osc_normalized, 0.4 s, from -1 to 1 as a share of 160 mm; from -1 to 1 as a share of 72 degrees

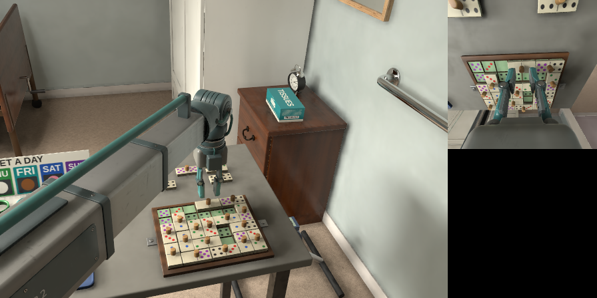R 338 -673 863, 0 0 -100, -48 -88 0, 26. Base. Camera -230 -140 1485, 59 -60 -54, -69 -72 4

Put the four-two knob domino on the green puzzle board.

[0.353, -0.413, 0.001, 0.000, 0.000, -0.025, 0.46, 0.000, 0.000, 0.000]
